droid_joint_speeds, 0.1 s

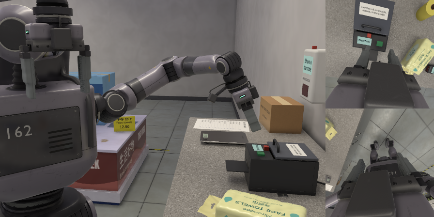R joints 154 1 -114 69 -24 99 -121, 341 1 1288, 0 0 -100, 0 -100 0, 94. L joints 27 112 -18 102 -88 81 -130, 364 589 1122, 29 31 -91, 71 -71 -1, 53. Torso joints 388. Camera 935 -182 1381, -79 58 -22, 59 81 0

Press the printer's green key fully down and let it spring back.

[0.00, 0.00, 0.00, 0.00, 0.00, 0.00, 0.00, 0.00, 0.13, 0.12, 0.02, 0.10, 0.12, 0.11, 0.02, 0.15, 0.000]
